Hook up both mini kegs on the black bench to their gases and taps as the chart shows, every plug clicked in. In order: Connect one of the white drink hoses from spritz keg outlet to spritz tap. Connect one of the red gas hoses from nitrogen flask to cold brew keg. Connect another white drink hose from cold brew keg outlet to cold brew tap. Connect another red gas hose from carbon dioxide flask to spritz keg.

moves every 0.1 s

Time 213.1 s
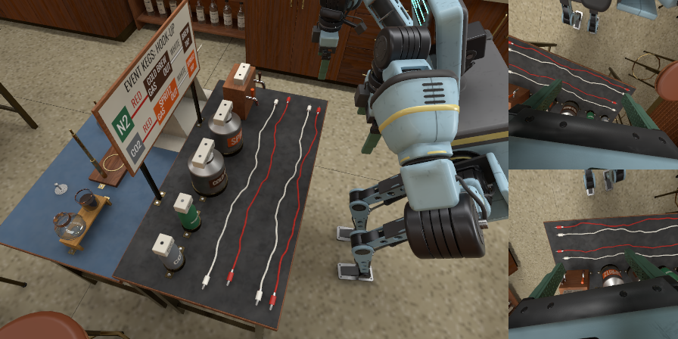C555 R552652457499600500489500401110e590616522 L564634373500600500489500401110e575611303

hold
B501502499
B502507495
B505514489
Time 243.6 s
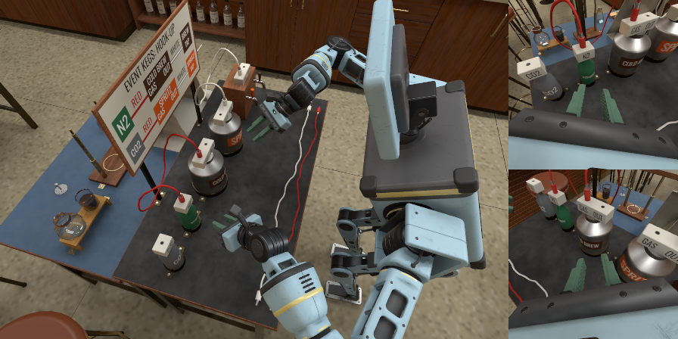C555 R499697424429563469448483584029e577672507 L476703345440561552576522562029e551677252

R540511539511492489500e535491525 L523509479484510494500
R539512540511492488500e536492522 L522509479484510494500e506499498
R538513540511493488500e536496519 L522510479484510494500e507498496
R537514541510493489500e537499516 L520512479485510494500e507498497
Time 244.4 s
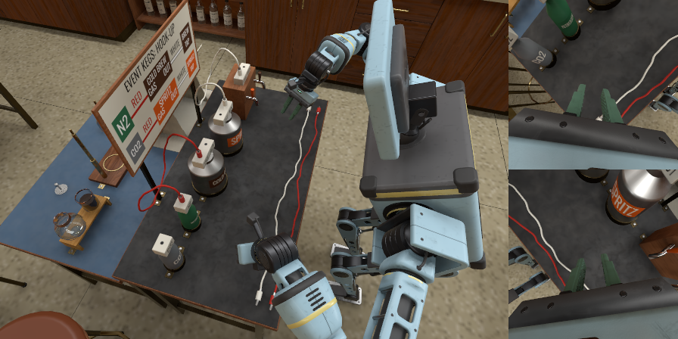C555 R529708457457588481427478565029e608671523 L493712328465588532593527526029e557676248

R534518544511492488500 L514515481484510493500
R532519544512492488500 L513516481484510494500
R531520543512492488500 L512516482484509494500
R529521540512492487500 L511517482485509494500
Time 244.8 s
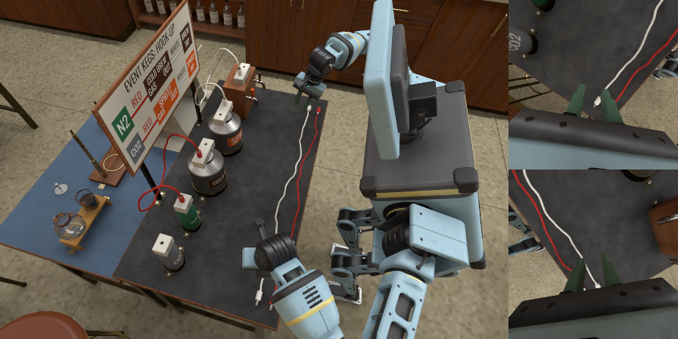C555 R545717478477597495415482550029e621674526 L500719319479597512598521504029e556676249

R527521538512492487500 L510518483485510494500
R523521535512491488500 L508519485484510494500
R520522532512492488500 L506519487484510494500
R517523527513492487500e497502500 L505519487485509494500
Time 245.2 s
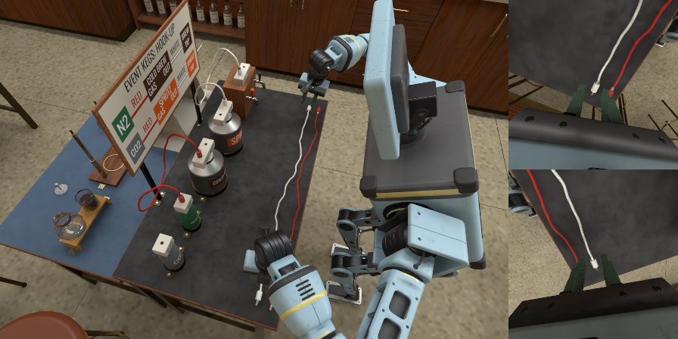C555 R556726494495599511407491537029e626677526 L504727312488599491598510485029e552677251

R513522522512492488500e493500500 L504519489485509495500
R508520514509494491500 L502519492489507496500e489499506
R505517509506496495500 L501517495493504497500e493500505
R503510504 L500509497497502499500
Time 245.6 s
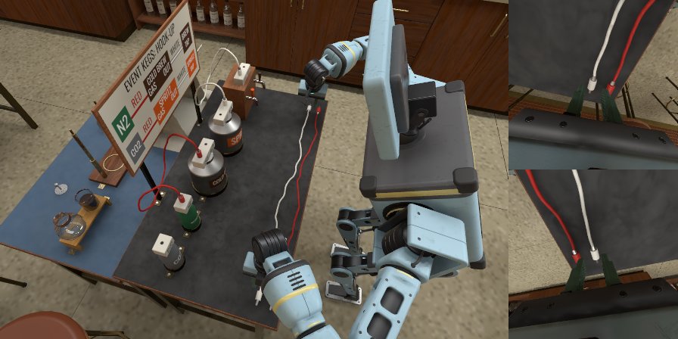C555 R560735501506597525404499527029e623677526 L505735308493597476597501474029e548677254

hold
hold
hold
R499508503500501499500 L498508498
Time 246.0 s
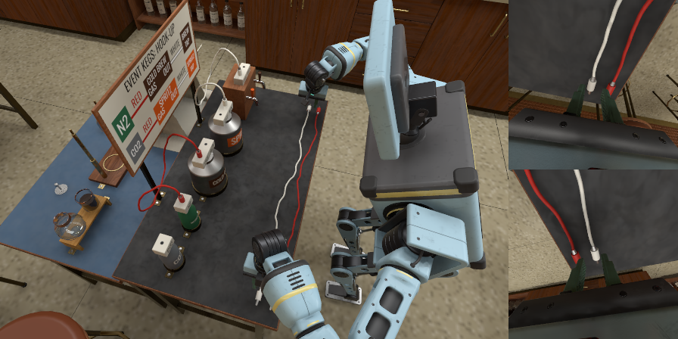C555 R560736501506597525404499527029e624678526 L505736308493597475596500473029e548677254

R499515506500502499500 L497516496
R500518506 L497519495500501500500
R501517505500501500500 L498517495
R502516504 L499515496
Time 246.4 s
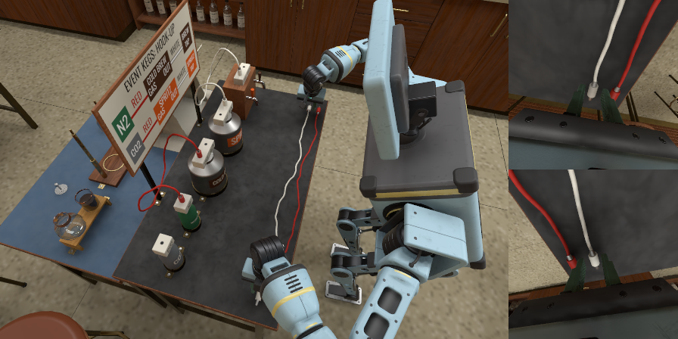C555 R560742503508596525404500529029e624680526 L504742306493597475596500472029e548679253

R501512503 L499512497
R500508502 L499508498
R500504501 L499504499
hold
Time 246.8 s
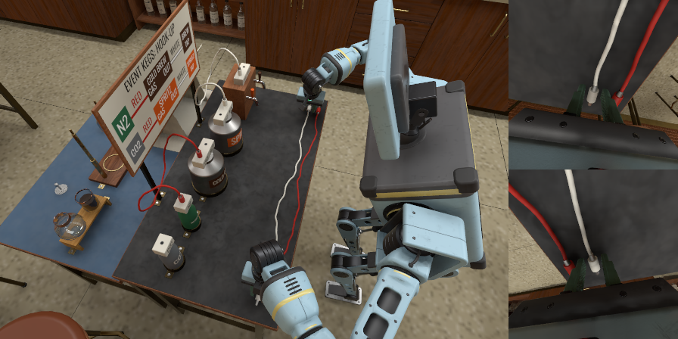C555 R560746504508597525404500529029e624681526 L504747305493597476596500472029e548680253

hold
R500502501500500500471 L500502500499500500471
hold
L498502500
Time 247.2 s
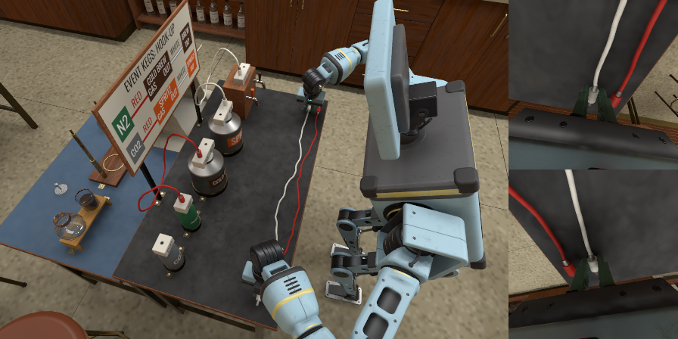C555 R560746505507597525404499529016e624681526 L504747305493596475596499472016e548680253

hold
hold
hold
R501491500 L499491501
R500479500499501500500 L499480503501500501500
